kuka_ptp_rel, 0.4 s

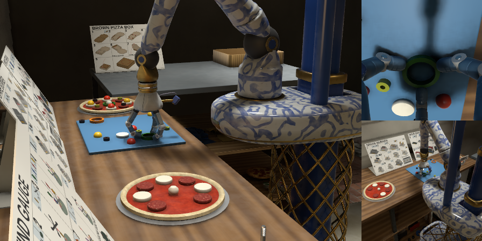R joints -10 37 -23 127 36 22 -97, 414 -62 14, 0 -1 -100, 58 81 -1, 47, tips 0 -32 137, 27 15 135, -27 15 135. Torso joints 522. Base. Camera 743 1281 459, -30 -91 -27, -95 31 -1

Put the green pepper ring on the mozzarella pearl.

PTP_REL {A1 -3.17, A2 -3.59, A3 -3.74, A4 0.32, A5 -3.34, A6 3.61, A7 3.04}
GRIP(31.6)
SET_thumb({thumb_x 0.0, thumb_y 0.6, thumb_z -1.0})
SET_index({index_x 1.3, index_y 0.6, index_z 0.3})
